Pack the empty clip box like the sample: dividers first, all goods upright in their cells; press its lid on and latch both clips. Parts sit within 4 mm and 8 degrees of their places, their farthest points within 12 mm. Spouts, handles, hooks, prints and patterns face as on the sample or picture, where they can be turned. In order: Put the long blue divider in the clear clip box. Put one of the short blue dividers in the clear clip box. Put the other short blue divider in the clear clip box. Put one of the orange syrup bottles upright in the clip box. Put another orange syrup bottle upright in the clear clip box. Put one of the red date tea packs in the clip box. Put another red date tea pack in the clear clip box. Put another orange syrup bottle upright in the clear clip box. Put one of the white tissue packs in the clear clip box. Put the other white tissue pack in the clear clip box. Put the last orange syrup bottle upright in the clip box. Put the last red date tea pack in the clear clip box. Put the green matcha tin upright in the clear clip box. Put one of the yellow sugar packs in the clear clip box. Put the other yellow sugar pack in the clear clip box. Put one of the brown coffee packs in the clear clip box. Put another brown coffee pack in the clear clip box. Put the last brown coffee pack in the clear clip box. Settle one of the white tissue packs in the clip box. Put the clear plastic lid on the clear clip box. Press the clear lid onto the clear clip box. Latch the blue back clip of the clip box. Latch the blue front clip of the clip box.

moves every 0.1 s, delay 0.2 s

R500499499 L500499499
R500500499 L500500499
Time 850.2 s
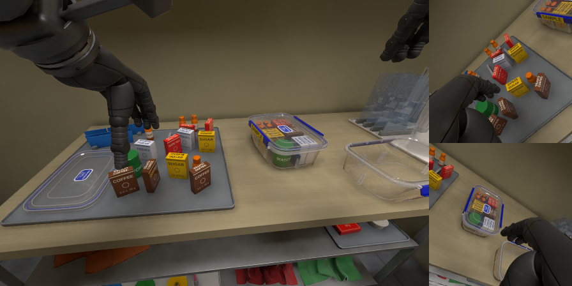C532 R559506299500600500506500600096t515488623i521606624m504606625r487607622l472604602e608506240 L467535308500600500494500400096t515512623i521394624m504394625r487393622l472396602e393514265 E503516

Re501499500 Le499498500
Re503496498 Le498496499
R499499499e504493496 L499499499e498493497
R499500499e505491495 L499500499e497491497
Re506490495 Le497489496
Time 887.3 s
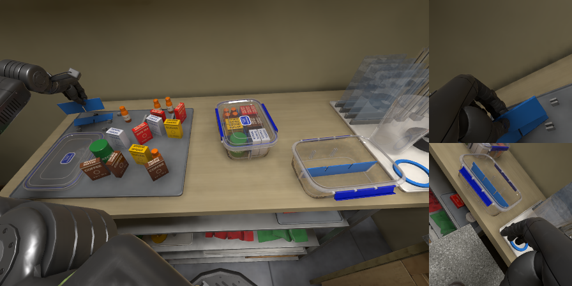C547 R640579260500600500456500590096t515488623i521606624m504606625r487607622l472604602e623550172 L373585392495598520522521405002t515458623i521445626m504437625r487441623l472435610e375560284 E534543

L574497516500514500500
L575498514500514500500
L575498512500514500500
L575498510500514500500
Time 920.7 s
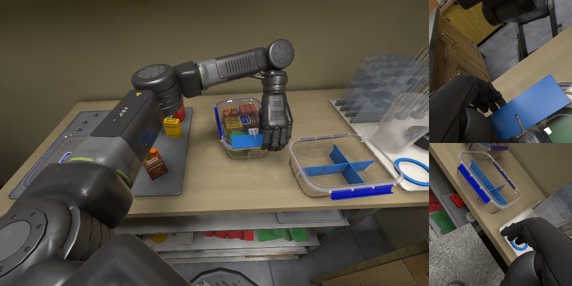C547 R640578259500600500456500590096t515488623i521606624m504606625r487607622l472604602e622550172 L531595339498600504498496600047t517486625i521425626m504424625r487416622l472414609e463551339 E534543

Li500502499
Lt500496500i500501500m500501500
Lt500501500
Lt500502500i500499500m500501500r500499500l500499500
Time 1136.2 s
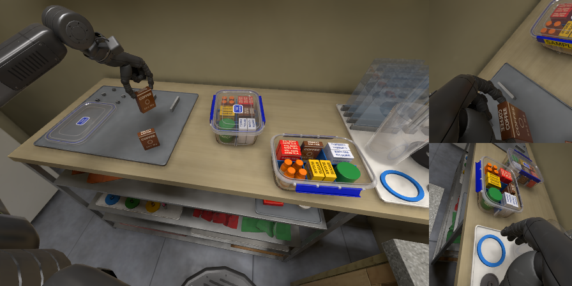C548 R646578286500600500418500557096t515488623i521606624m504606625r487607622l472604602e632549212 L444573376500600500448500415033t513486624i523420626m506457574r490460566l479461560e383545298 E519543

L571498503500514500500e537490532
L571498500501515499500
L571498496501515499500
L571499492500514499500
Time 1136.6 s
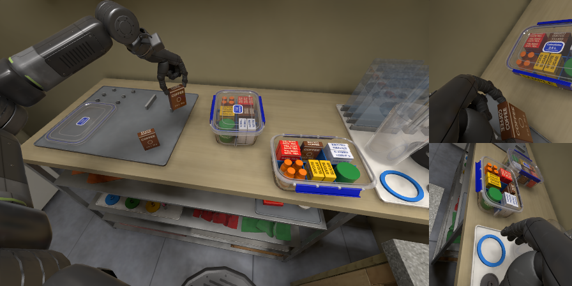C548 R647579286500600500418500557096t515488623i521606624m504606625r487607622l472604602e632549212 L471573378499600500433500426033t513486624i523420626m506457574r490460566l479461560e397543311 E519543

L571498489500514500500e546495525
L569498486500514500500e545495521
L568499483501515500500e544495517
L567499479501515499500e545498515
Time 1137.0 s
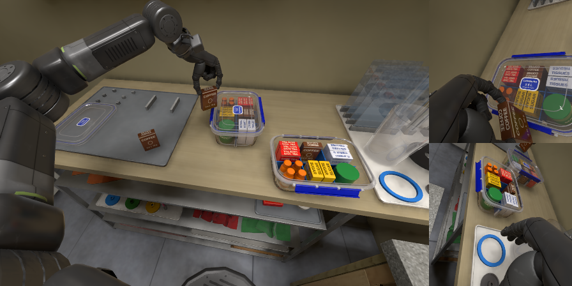C548 R646578286500600500418500557096t515488623i521606624m504606625r487607622l472604602e632549211 L498572374499600500420499440033t513486624i523420626m506457574r490460566l479461560e414540320 E519543

L567499475500515499500e548497513
L565500472500514499500e547498510
L563500470500514500500
L562500467500514500500
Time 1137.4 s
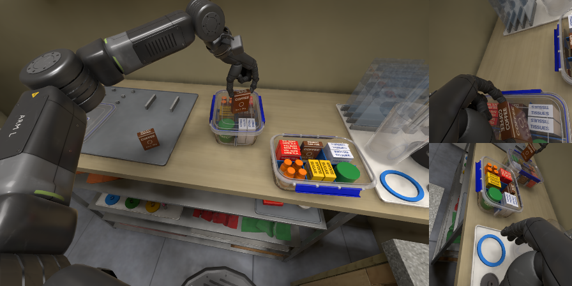C548 R646578285500600500418500557096t515488623i521606624m504606625r487607622l472604602e632549211 L523572366500600500410500457033t513486624i523420626m506457574r490460566l479461560e431539325 E519543

L561501464500514500500
L559500462500513499500e549499499
L558500459501513499500e548498496
L555500458500513499500e546498493
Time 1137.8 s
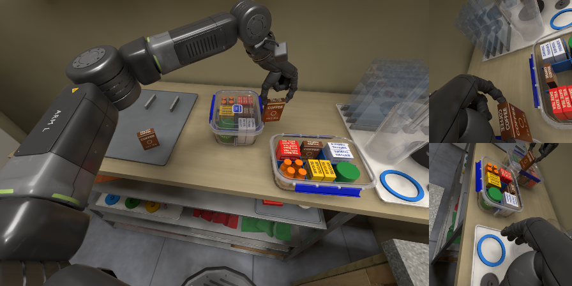C548 R646578286500600500418500557096t515488623i521606624m504606625r487607622l472604602e631549211 L546573353499600500404499474033t513486624i523420626m506457574r490460566l479461560e449539326 E519543

L550502458500512499500
L542506463500510499500
L532513471500508500500
L518517483500505500500
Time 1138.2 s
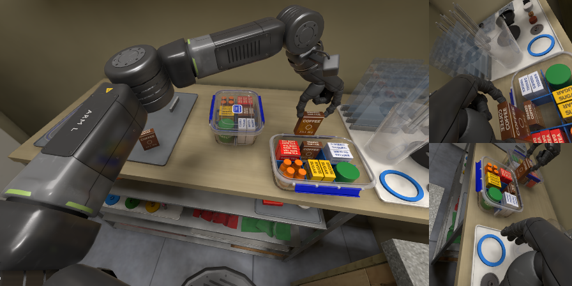C548 R646578286500600500418500557096t515488623i521606624m504606625r487607622l472604602e631549211 L566574337500600500401500489033t513486624i523420626m506457574r490460566l479461560e466539323 E519543

L507516492
L499510499
hold
hold
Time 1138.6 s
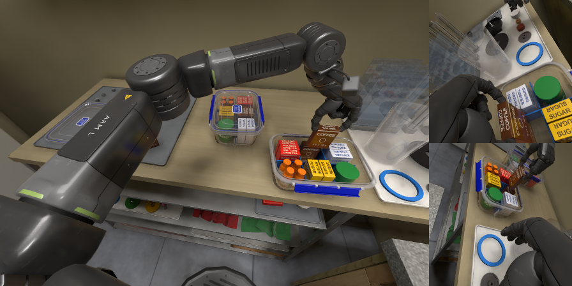C548 R646578286500600500418500557096t515488623i521606624m504606625r487607622l472604602e631549211 L571581333499600500400499494033t513486624i523420626m506457574r490460566l479461560e470543322 E519543

hold
hold
hold
L498498499
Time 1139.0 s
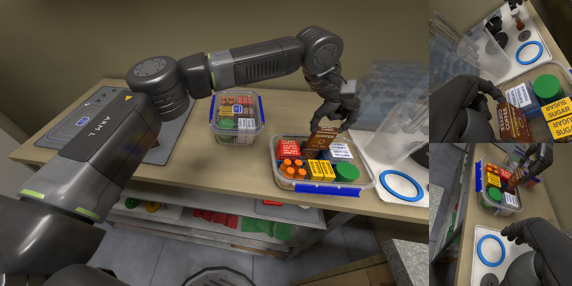C548 R646578286500600500418500557096t515488623i521606624m504606625r487607622l472604602e631549211 L571581333500600500400500493033t513486624i523420626m506457574r490460566l479461560e470543322 E519543

L497498499
hold
L498498499
hold
hold
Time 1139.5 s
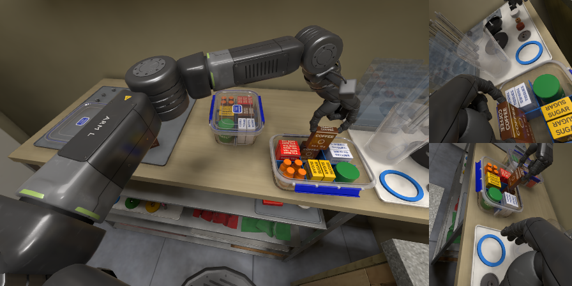C548 R646578286500600500418500557096t515488623i521606624m504606625r487607622l472604602e631549211 L571581333500600500400500493033t513486624i523420626m506457574r490460566l479461560e470543323 E519543

L498501498500499499500
L497505498500499498500
L497511498
L498516499e498506501
L499523500
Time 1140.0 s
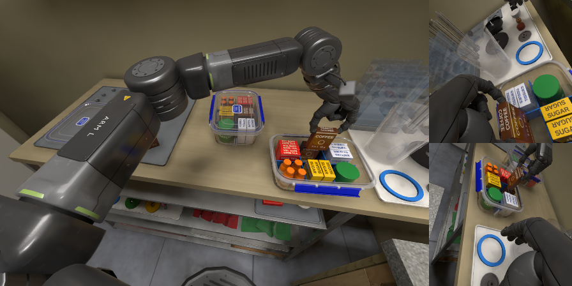C548 R646578286500600500418500557096t515488623i521606624m504606625r487607622l472604602e631549211 L570582333501600500400501492033t513486624i523420626m506457574r490460566l479461560e468544323 E519543

L499528501
L499531501
L498531500
L498525500
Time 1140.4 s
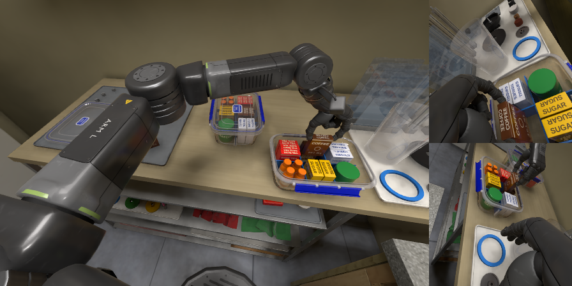C548 R646578286500600500418500557096t515488623i521606624m504606625r487607622l472604602e631549211 L571591333501600500400501493033t513486624i523420626m506457574r490460566l479461560e468549324 E519543

L498518500
L499508500
hold
hold
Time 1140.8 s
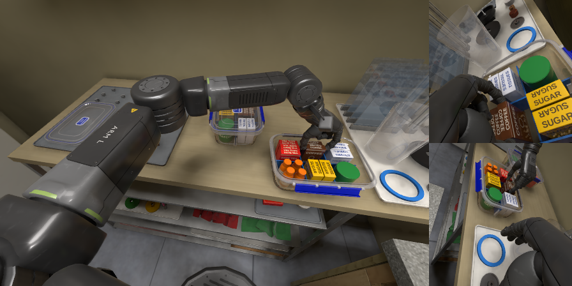C548 R646578286500600500418500557096t515488623i521606624m504606625r487607622l472604602e631549211 L570600333501600500400501493033t513486624i523420626m506457574r490460566l479461560e468553324 E519543

hold
L499499499t501500500i499501500
L499500499t499500500i500501500
Lt500501500i500499500
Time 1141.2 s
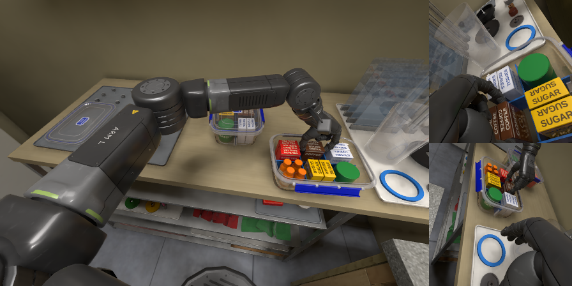C548 R646578286500600500418500557096t515488623i521606624m504606625r487607622l472604602e631549211 L570601333501600500400501493033t513486624i523420626m506457574r490460566l479461560e468553324 E519543

hold
hold
L498497499
L498491499
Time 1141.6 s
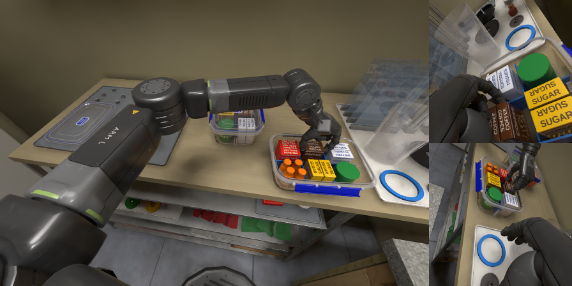C548 R646578286500600500418500557096t515488623i521606624m504606625r487607622l472604602e631549211 L571601333501600500400501493035t512488624i523419626m506457574r490460566l479461560e468553324 E519543

L498483500
L496472500501499500500e499483500
L490465501t501501500i499500500e494479501
L473470503500497500500i496500499e475481505
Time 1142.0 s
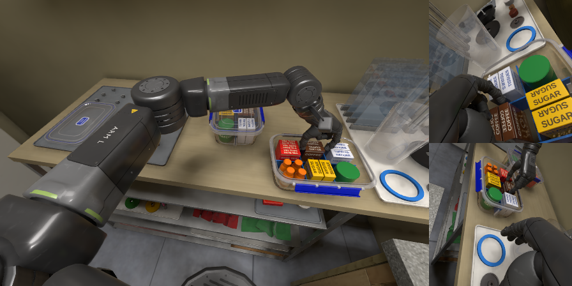C548 R646578286500600500418500557096t515488623i521606624m504606625r487607622l472604602e631549211 L570597333501600500400501493035t513488624i523419626m506457574r490460566l479461560e467551324 E519543

L454482506499496500500t502501500i495500499e457490508
L440493509499495500500i495499499e443495508
L437495509500495500500i496499500
L438497508500495500500
